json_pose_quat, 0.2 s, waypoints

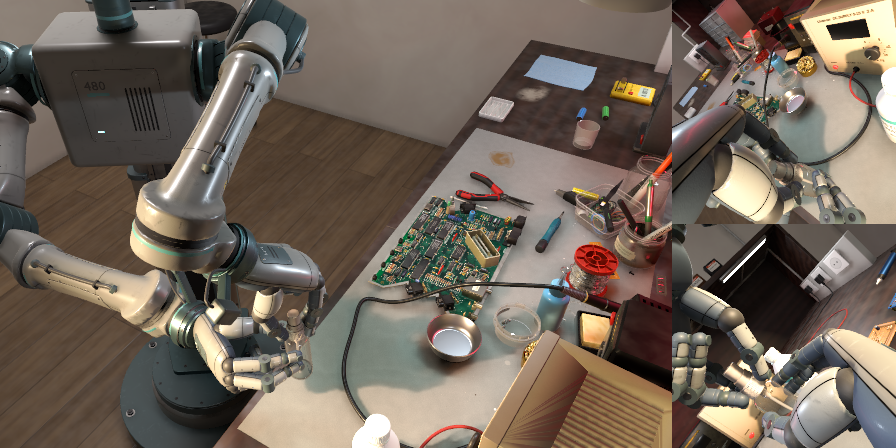R 607 285 111, 2 100 3, 100 -2 1, 25, tips 15 27 122, 24 66 123, 6 67 123, -8 29 64, -17 31 57. L 604 288 149, 1 -1 -100, 40 -91 1, 15, tips 15 -33 121, 24 -64 123, 6 -64 123, -8 -28 65, -17 -31 56. Camera 1054 306 694, -76 6 -65, 7 100 0
{"right": {"position": [0.607, 0.285, 0.111], "rotation": [0.501, -0.494, -0.491, -0.514], "gripper": 0.025, "thumb": [0.015, 0.027, 0.122], "index": [0.024, 0.066, 0.123], "middle": [0.006, 0.067, 0.123], "ring": [-0.008, 0.029, 0.064], "little": [-0.017, 0.031, 0.057]}, "left": {"position": [0.604, 0.288, 0.149], "rotation": [0.004, 0.978, 0.207, 0.005], "gripper": 0.015, "thumb": [0.015, -0.033, 0.121], "index": [0.024, -0.064, 0.123], "middle": [0.006, -0.064, 0.123], "ring": [-0.008, -0.028, 0.065], "little": [-0.017, -0.031, 0.056]}}

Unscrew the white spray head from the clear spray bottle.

{"right": {"rotation": [0.501, -0.496, -0.490, -0.513], "gripper": 0.009, "thumb": [0.018, 0.053, 0.113], "index": [0.022, 0.053, 0.119], "middle": [0.005, 0.055, 0.118], "ring": [-0.008, 0.029, 0.063], "little": [-0.016, 0.031, 0.058]}, "left": {"position": [0.603, 0.288, 0.149], "rotation": [0.003, 0.968, 0.250, 0.005], "gripper": 0.001, "thumb": [0.017, -0.049, 0.115], "index": [0.022, -0.054, 0.120], "middle": [0.006, -0.055, 0.119], "ring": [-0.008, -0.029, 0.063], "little": [-0.017, -0.031, 0.057]}}
